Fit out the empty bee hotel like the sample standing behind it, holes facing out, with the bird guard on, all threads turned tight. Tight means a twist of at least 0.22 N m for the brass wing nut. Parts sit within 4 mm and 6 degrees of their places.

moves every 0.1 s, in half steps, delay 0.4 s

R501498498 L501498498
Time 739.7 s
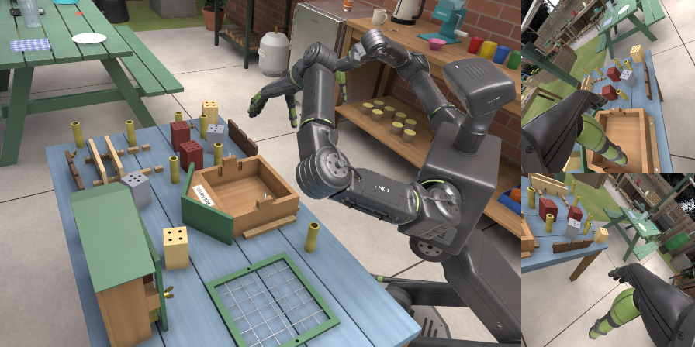C537 R570637551500600500414500551096t515488623i521606624m504606625r487607622l472604602e648618581 L522626486500600500586500449096t515512623i521394624m504394625r487393622l472396602e542613404

hold
Re502498501 Le498498499
R503500500e502494504 L503500500e498494496
Re504490505 Le496490495
Re504488505 Le495488494
Re502486507 Le494486491
Re502482507 Le494484491
Re505480506 Le494482491
R501500498e505480506 Le494480491
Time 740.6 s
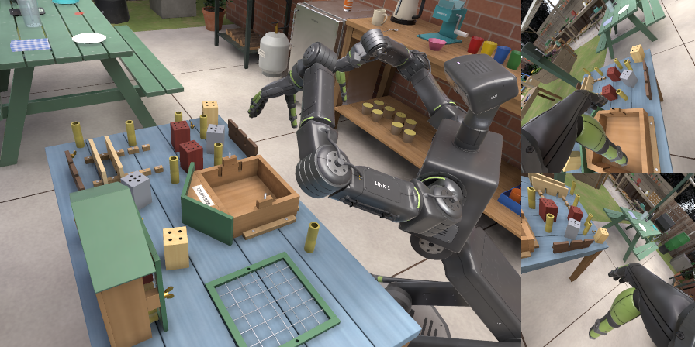C537 R570637551500600500414500551096t515488623i521606624m504606625r487607622l472604602e648617581 L522627486500600500586500449096t515512623i521394624m504394625r487393622l472396602e542612404

Re502480507 Le494480491
Re502478507 Le494478491
Re505476506 Le494478491
R500498500e504476505 Le494478491
Re504478505 L502500497e496478492
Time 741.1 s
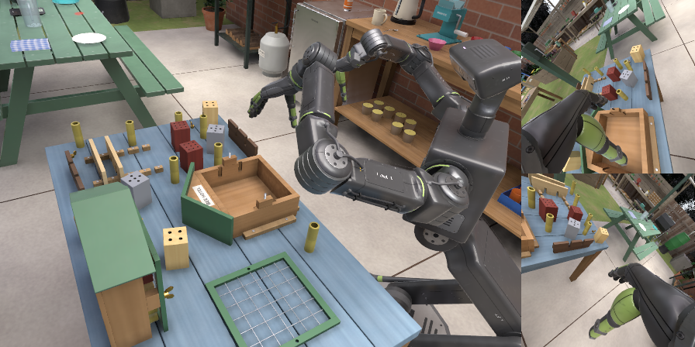C537 R570637551500600500414500551096t515488623i521606624m504606625r487607622l472604602e649612583 L522627486500600500586500449096t515512623i521394624m504394625r487393622l472396602e540607402

Re504480505 Le498480493
Re502482504 L504498498e496482495
Re502484504 Le498484496
Re500486503 Le498486496
L501498498
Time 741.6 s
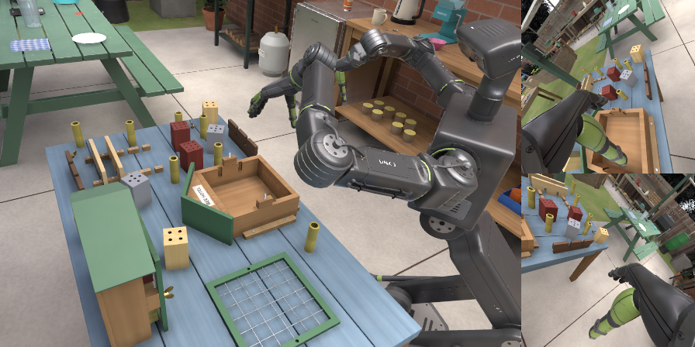C537 R570637551500600500414500551096t515488623i521606624m504606625r487607622l472604602e650606585 L522627486500600500586500449096t515512623i521394624m504394625r487393622l472396602e539601399

R503496500e500492500 Le498492499
R503496500
hold
hold
hold
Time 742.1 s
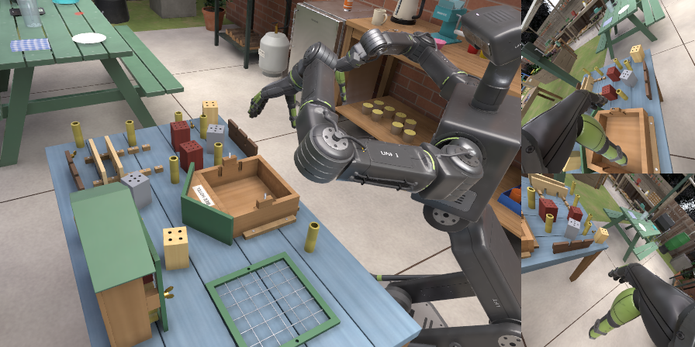C537 R570637551500600500414500551096t515488623i521606624m504606625r487607622l472604602e651602586 L522627486500600500586500449096t515512623i521394624m504394625r487393622l472396602e538597398

Rt501502501i500498501m500497500r500498500l500498501
Rt499513501i501499500m500484501r500490502l500489506
Rt498523503i501486504m500483501r499483503l497486507
Rt499527502i501483504m500484500r499483502l496485506
Rt501525499i500483503m500486500r499483501l497485505
Rm500487500r500484500l498485503
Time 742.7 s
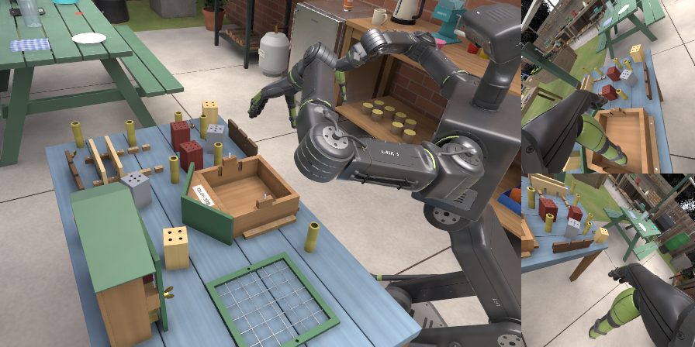C537 R570637551500600500414500551096t515488623i521605624m504606625r487606622l472604602e651601586 L522627486500600500586500449096t515512623i521394624m504394625r487393622l472396602e538597398

Ri500494500m500488500r501484499l499485502
Ri499493500m500488499r501489498l502485501
Rt500501500i499492499r501493498l504486500
Rr500497498l505487499
Ri500495499m500498500l505487498
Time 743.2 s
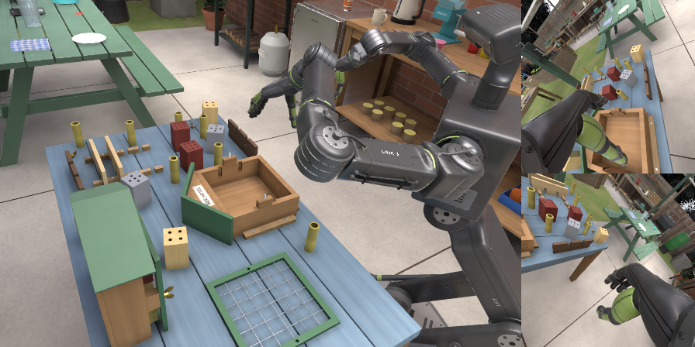C537 R570637551500600500414500551044t515523624i522585628m504579626r487579624l468579612e651601586 L522626486500600500586500449096t515512623i521394624m504394625r487393622l472396602e538597398

Ri500494499l505487497
Ri500494498l505487496
Ri500495498l505488495
Ri500497499l505488494
R504496498l504491495
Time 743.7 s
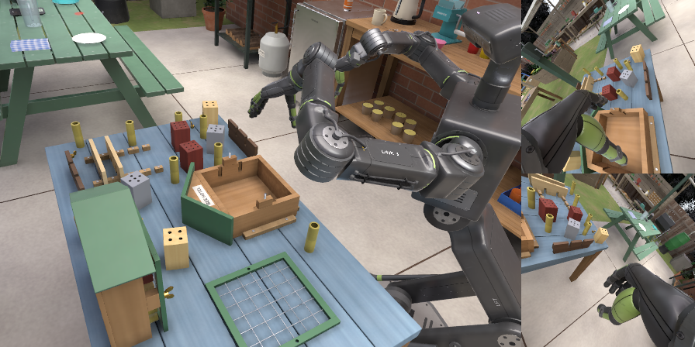C537 R570637551500600500414500551032t515525624i521575627m504569625r487569621l473557611e651601586 L522626486500600500586500449096t515512623i521394624m504394625r487393622l472396602e538597398

Rl503494495
Rl502496496
hold
Rl501497496
R491492488492500507500
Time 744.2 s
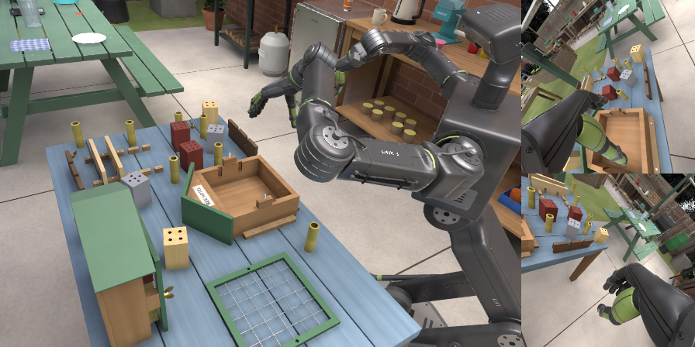C537 R570636551500600500414500551029t515525624i521569626m504569625r487569621l480539603e651601586 L522626486500600500586500449096t515512623i521394624m504394625r487393622l472396602e538597398

R471484468480500520500l501498497
R454472445465500533500l501498496
R442456424450498543500
R440434407435496549500l501498496
R446412396423492549500l500498496
R461394395414486548500l500498496
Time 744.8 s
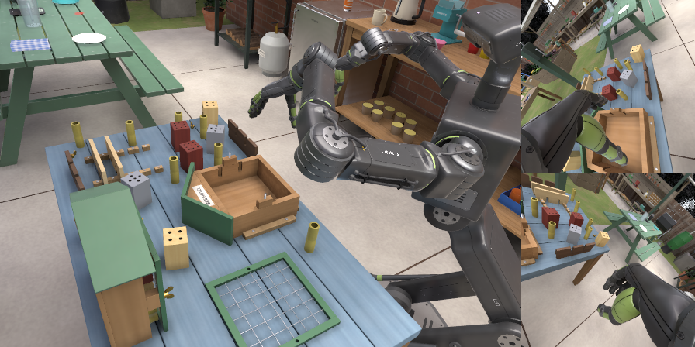C537 R568635549496600496414499551029t515525624i521569626m504569625r487569621l482534597e651602586 L522626486500600500586500449096t515512623i521394624m504394625r487393622l472396602e538597398

R481380400409480544500l500499496e490544500
R503372407407474537500l501499496e485546496
R524366418407468530500l501499496e482546494
R545364434408460525500l501499496e483546492
R565362451410452522500l500499496e480548490
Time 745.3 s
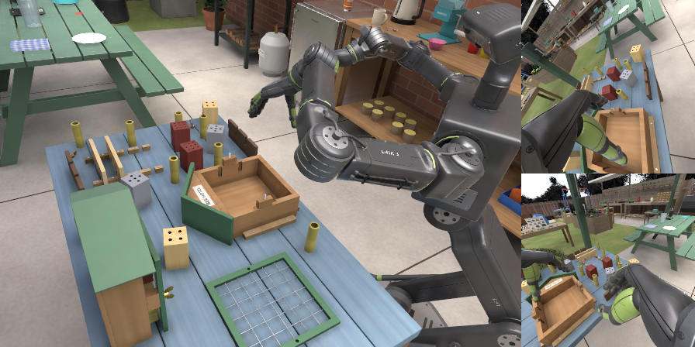C537 R551615522459567438413493549029t515525624i521569626m504569625r487569621l483531591e647611586 L522626486500600500586500449096t515512623i521394624m504394625r487393622l472396602e538597398

R571370486406450514500l500500496e475572483
R565378537402452501500l500500496e474588475
R548394589402462491500l500500496e491584476
R526420625406476484500l500500496
R509446647415488480500l500500496
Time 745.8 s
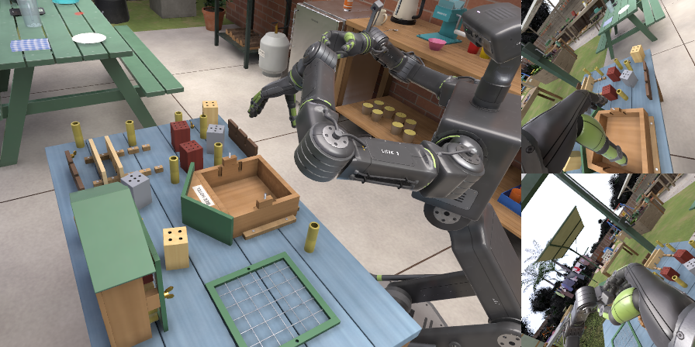C537 R559577500479486403402501521029t515525624i521569626m504569625r487569621l484529584e643622584 L522626486500600500586500449096t515512623i521394624m504394625r487393622l472396602e538597398

R500466656420496480500l500500496
R496482658425502480500l500500496
R498498659429506481500l499500496
R502514660430508482500l499501496
R509526657430510482500l499501496
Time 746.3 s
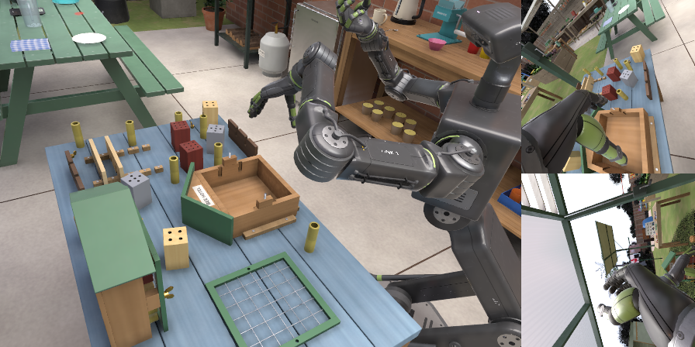C537 R570551522498420439401510489029t515525624i521569626m504569625r487569621l484529578e645637582 L522626486500600500586500449096t515512623i521394624m504394625r487393622l472396602e538596398

R516538655431510485500l500501496
R523546648433510489500l500501496
R532556643432512491500l500501496
R542566637432514494500l499501497
R549576630431516495500l499502497
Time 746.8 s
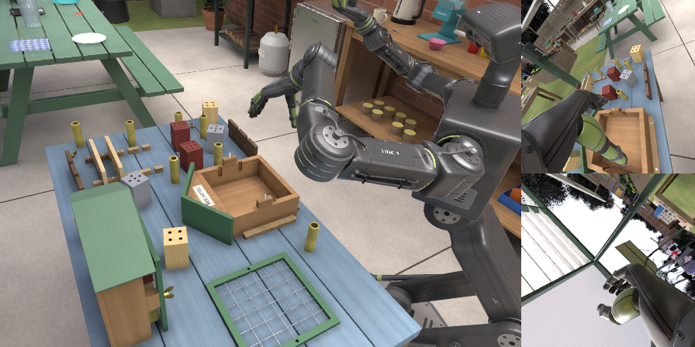C537 R569550572480403510403519483029t515525624i521569626m504569625r487569621l483530571e664629588 L522626486500600500586500449096t515512623i521394624m504394625r487393622l472396602e538596398

R557584621431516498500l499502497
R564590611430516500500l499502497
R571598602429518501500l499502497
R578602586429520504500l499501497
R582610574428520506500
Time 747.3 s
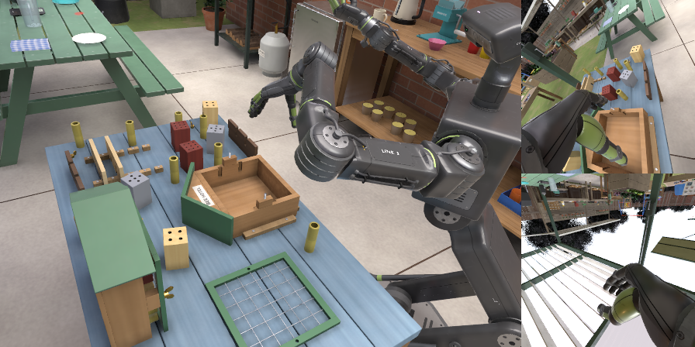C537 R578568613478430567403515483029t515525624i521569626m504569625r487569621l482532565e680627587 L522626486500600500586500449096t515512623i521394624m504394625r487393622l472396602e538596398

R567586551444516505500
R534540521473508502500
hold
R498496496498500499500
hold
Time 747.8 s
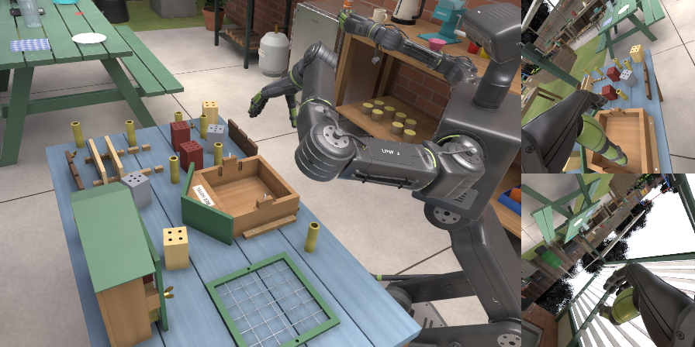C537 R598598641493486599400505494029t515525624i521569626m504569625r487569621l481534561e697620584 L522626486500600500586500449096t515512623i521394624m504394625r487393622l472396602e538596398

hold
hold
hold
hold
R499496494
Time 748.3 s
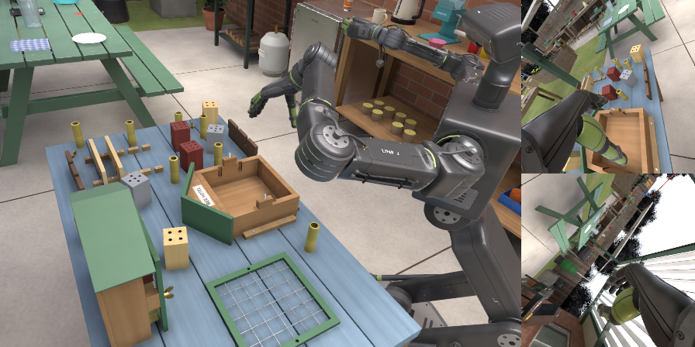C537 R602604644497499600400503497029t515525624i521569626m504569625r487569621l481534560e700618583 L522627486500600500586500449096t515512623i521394624m504394625r487393622l472396602e538596398

hold
hold
hold
R514494491487506500500
R528492483472512501500
R544488475458516503500
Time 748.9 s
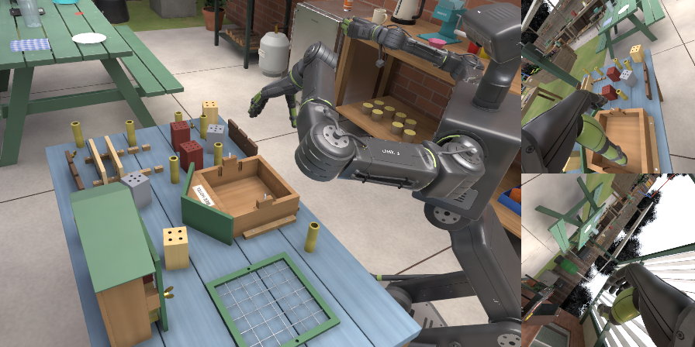C537 R602604644497499600400503497029t515525624i521569626m504569625r487569621l481534560e700618583 L522626486500600500586500449096t515512623i521394624m504394625r487393622l472396602e538596398

R555488471446520505500
R561486469440522507500
R560490470438522508500
R562490472437522510500
R563490473439522514500
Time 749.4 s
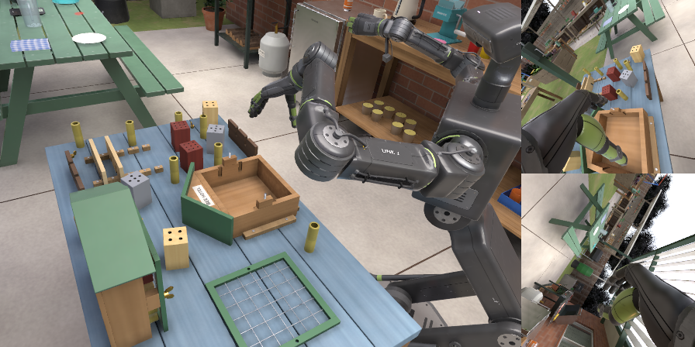C537 R610603641506522597400502506029t515525624i521569626m504569625r487569621l481534560e700617583 L522626486500600500586500449096t515512623i521394624m504394625r487393622l472396602e538596398

R565490474441522515500
R567490475441522518500
R565492474441522521500
R567498475443522522500
R568516476443522525500
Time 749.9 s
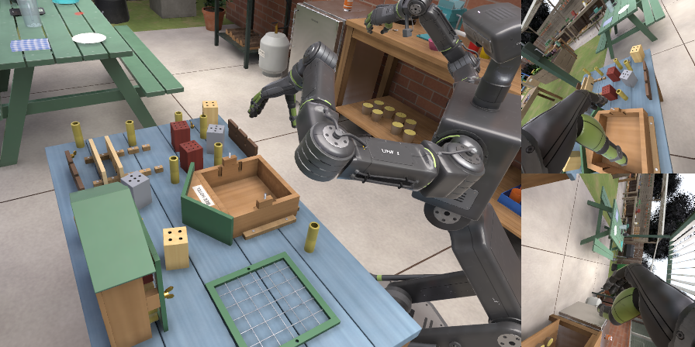C537 R627603633518572567403501526029t515525624i521569626m504569625r487569621l481534560e696616584 L522626486500600500586500449096t515512623i521394624m504394625r487393622l472396602e538596398

R567538478448522526500e608460444
R552568481460516520500e612456425
R532598487474510515500e595470424
R516616492487506508500e566478440
R504620498e543490457
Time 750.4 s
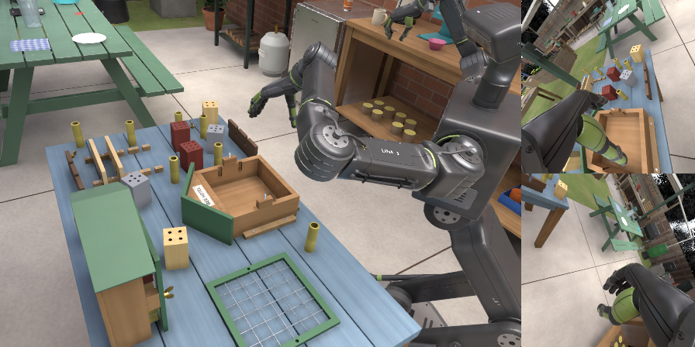C537 R642605626510597522409500543029t515525624i521569626m504569625r487569621l481534560e704611581 L522627486500600500586500449096t515512623i521394624m504394625r487393622l472396602e538596398

R498620499500502500500e526498472
R497616498
R500600497
R501578498
R500544497
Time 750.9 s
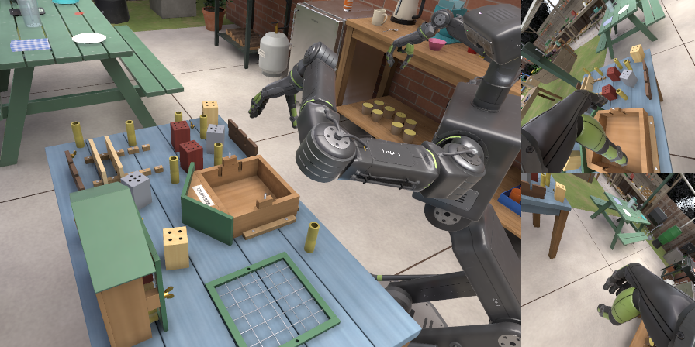C537 R650635622500600500414500551029t515525624i521569626m504569625r487569621l481534560e726604564 L522626486500600500586500449096t515512623i521394624m504394625r487393622l472396602e538597398

R498518496
R498502499
hold
hold
hold
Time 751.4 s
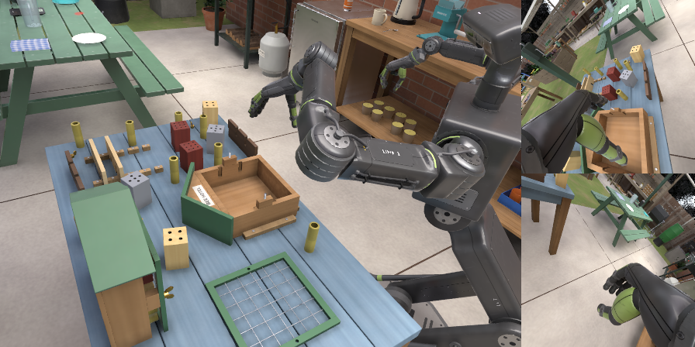C537 R650656622500600500414500551029t515525624i521569626m504569625r487569621l481534560e728604562 L522626486500600500586500449096t515512623i521394624m504394625r487393622l472396602e538597398

hold
hold
R500498497
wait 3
B500500502
B500500509
B501499518
B502499528
R498498499 B502499537
B502499546
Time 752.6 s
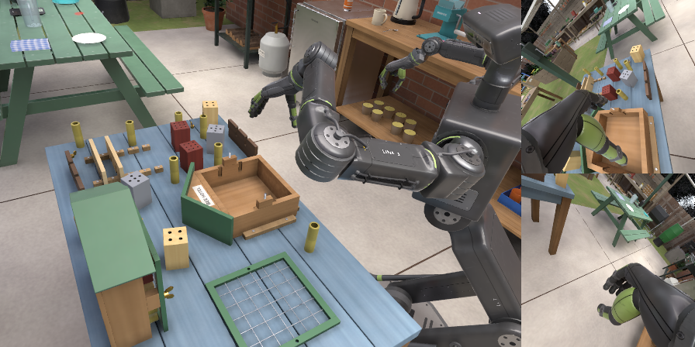C537 R650656622500600500414500551029t515525624i521569626m504569625r487569621l481534560e728604562 L522626486500600500586500450096t515512623i521394624m504394625r487393622l472396602e538597398

B502498554
B503498561
B503498567
B504497572
B504497576
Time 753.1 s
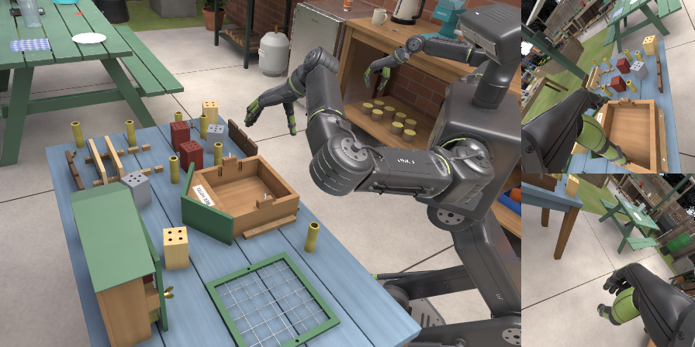C537 R631656622500600500409500541029t515525624i521569626m504569625r487569621l481534560e715604571 L519626472500600500592500460096t515512623i521394624m504394625r487393622l472396602e545597386

B504498579
B504498581
R501496496 B504497582
B504497581
B503498579
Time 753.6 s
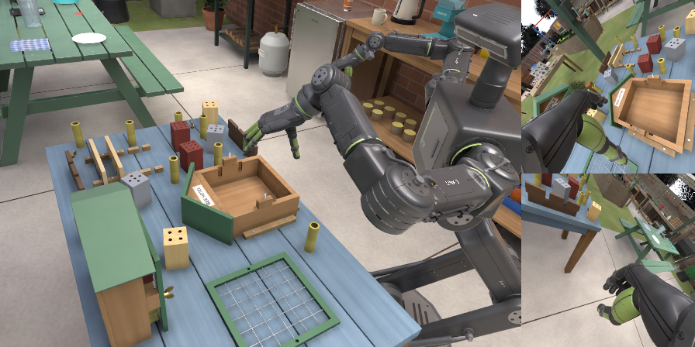C537 R588656614500600500401500517029t515525624i521569626m504569625r487569621l481534560e683604586 L519626440500600500599500484096t515512623i521394624m504394625r487393622l472396602e566597364

B503498577
B504498573
B504497568
B503498561
B502498554
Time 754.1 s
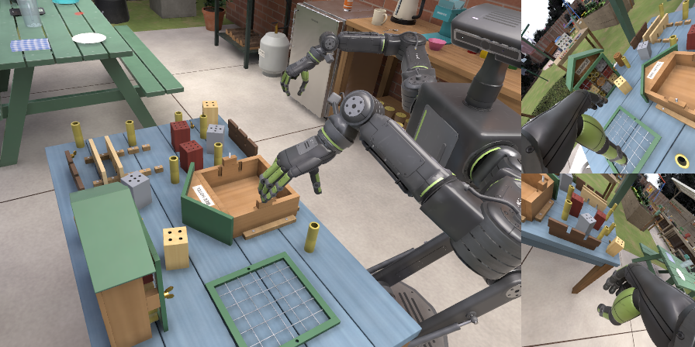C537 R543656590500600500401500486029t515525624i521569626m504569625r487569621l481534560e641604592 L528626404500600500599500515096t515512623i521394624m504394625r487393622l472396602e597597345

B502499546
B502499538
B501499529
B501499520
B501499510
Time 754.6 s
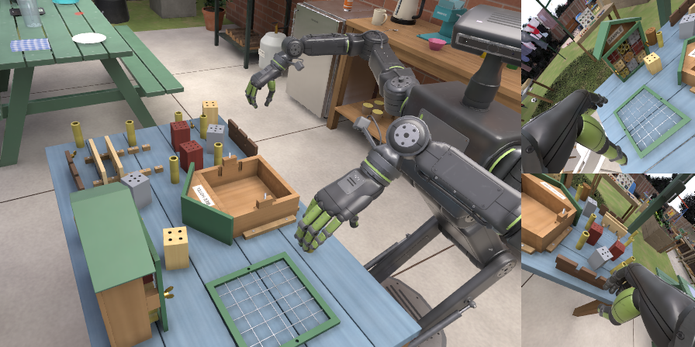C537 R513657562500600500407500462029t515525624i521569626m504569625r487569621l481534560e608604587 L544626378500600500592500538096t515512623i521394624m504394625r487393622l472396602e625597337

hold
hold
hold
hold
hold
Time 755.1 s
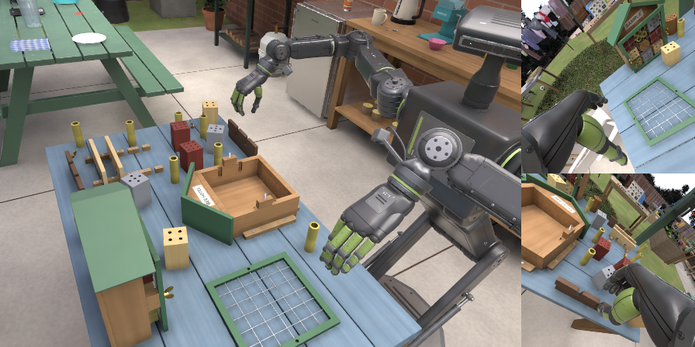C537 R503656548500600500411500453029t515525624i521569626m504569625r487569621l481534560e595604583 L552626368500600500588500547096t515512623i521394624m504394625r487393622l472396602e636597336

hold
R494514488500496500500
R490530477500494500500
R492536481
R497532490
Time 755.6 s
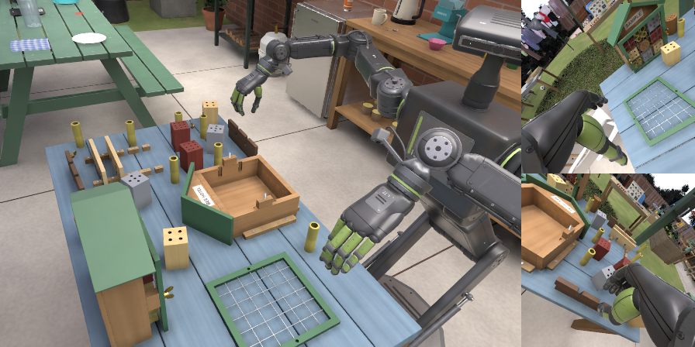C537 R503656548500600500411500454029t515525624i521569626m504569625r487569621l481534560e595604583 L552626368500600500588500547096t515512623i521394624m504394625r487393622l472396602e636597336

R501522498
R503510500
hold
hold
hold
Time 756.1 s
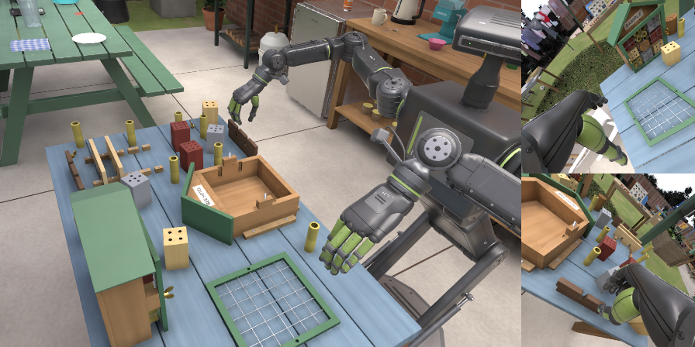C537 R501664545500600500413500451029t515525624i521569626m504569625r487569621l481534560e591605583 L552626368500600500588500547096t515512623i521394624m504394625r487393622l472396602e636597336

R503518500
R503542500
R503562500
R502568501
R500560500
R501542498
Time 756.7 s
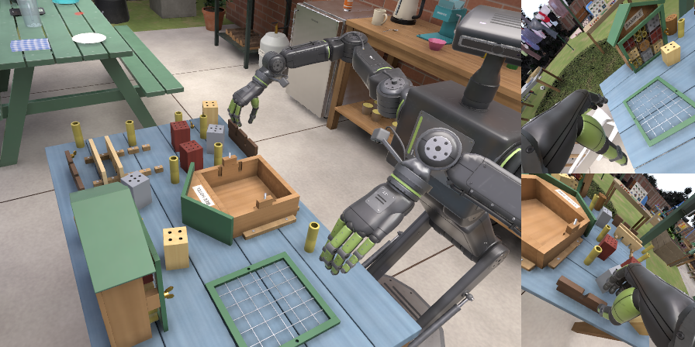C537 R501667545500600500413500451029t515525624i521569626m504569625r487569621l481534560e591605583 L552626368500600500588500547096t515512623i521394624m504394625r487393622l472396602e636597336

R502522497502498501500
R503506500
hold
hold
hold
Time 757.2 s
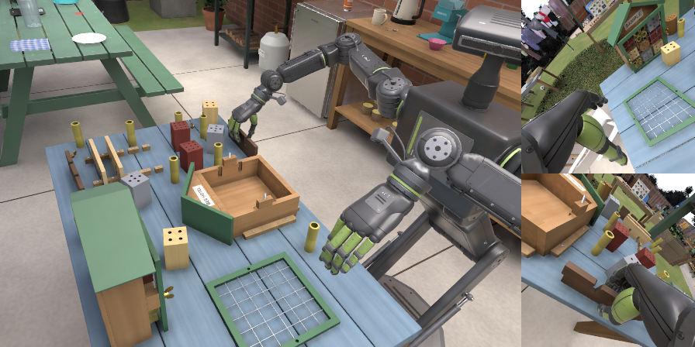C537 R501683546500600500413500451029t515525624i521569626m504569625r487569621l481534560e587607582 L552626368500600500588500547096t515512623i521394624m504394625r487393622l472396602e636597336

Rt500513500i501493500m500491500r500491501
hold
Ri500493500m500491500r500491500
Ri499493500m500494500
Rt500504500i499493500m500495499
Rt499506499i500493499m500494498r501497499
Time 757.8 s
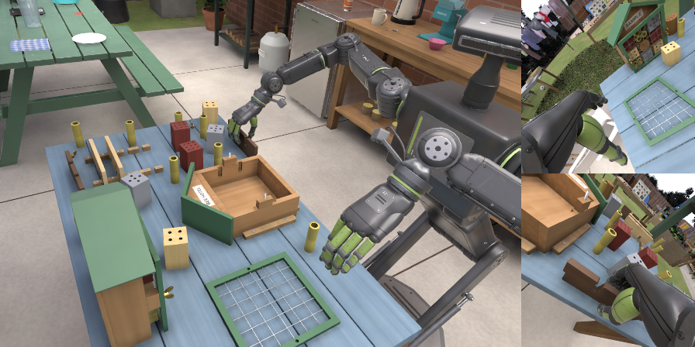C537 R501684546500600500413500450025t515527624i521567626m504567626r487568622l481534560e587607582 L552626368500600500588500547096t515512623i521394624m504394625r487393622l472396602e636597336

Rt499509499i500492499m500494497r500499499
Rt500511497i500491498m500494496
Rt500514495i499490497
Rt501517493i499489496m501496496
hold
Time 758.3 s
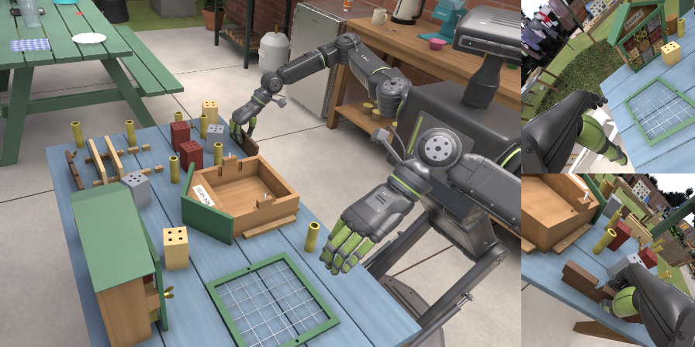C537 R501684546500600500413500450009t515535625i521559626m504559626r487559622l481534560e587607582 L552626368500600500588500547096t515512623i521394624m504394625r487393622l472396602e636597336

hold
R501470498
R501438498
R502404497
R505384494
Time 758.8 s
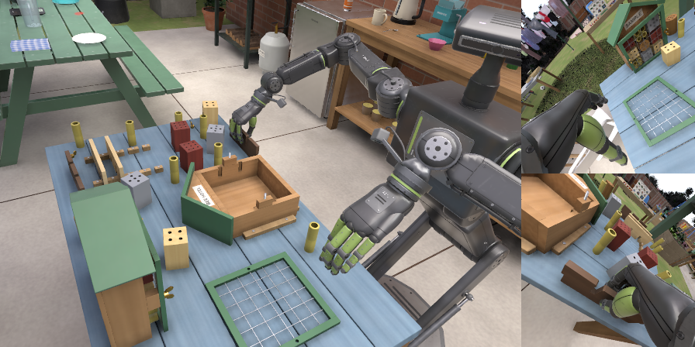C537 R501684546500600500413500450007t515535625i522557627m504558624r487559621l481534560e587607582 L552626368500600500588500547096t515512623i521394624m504394625r487393622l472396602e636597336

R504378478e515500504
R501386456
R498410423
R497438395498500499500
R495468381
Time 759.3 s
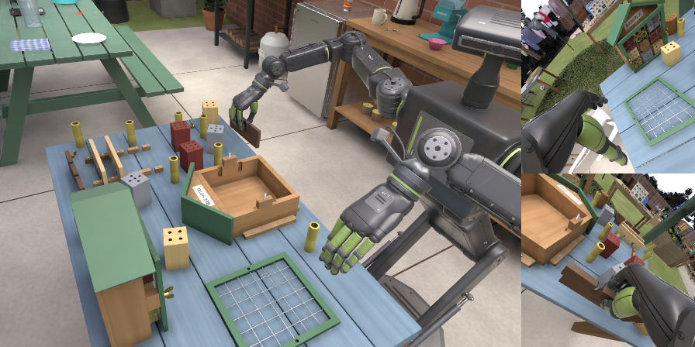C537 R501666545500600501413500451007t514535625i522557627m504558623r487559621l481534560e591604583 L552626368500600500588500547096t515512623i521394624m504394625r487393622l472396602e636597336

R496486376
R497494372
R497496375
R497496375
R498496373e404536427
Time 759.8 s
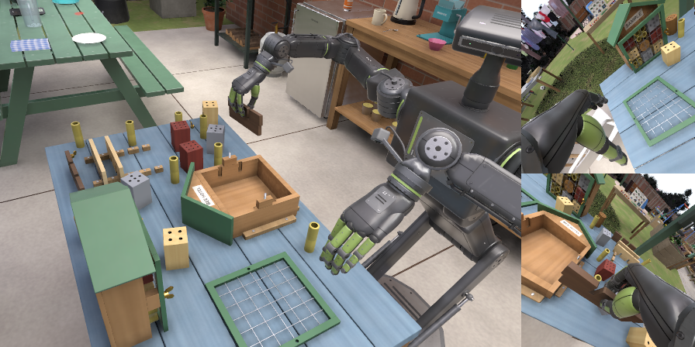C537 R500646524500600500413500451007t514535625i522557627m504558623r487559621l481534560e581607580 L552626368500600500588500547096t515512623i521394624m504394625r487393622l472396602e636597336

R498500373e412532421
R497504378
R500516397
R500522420499498502500
R502524451
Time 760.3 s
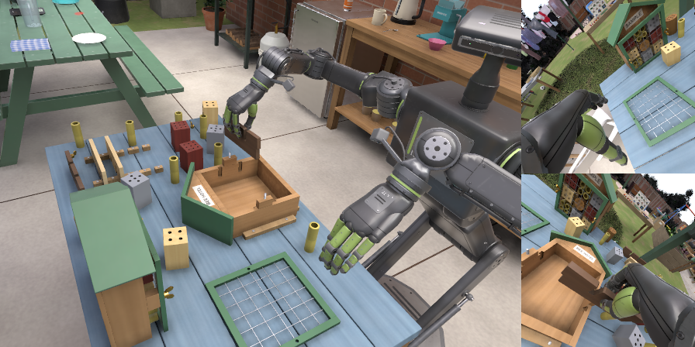C537 R499646490500600500413500451007t514535625i522557627m504558623r487559621l481534560e556618566 L552626368500600500588500547096t515512623i521394624m504394625r487393622l472396602e636597336

R501524476
R502518491
R501512498
R503506500
hold
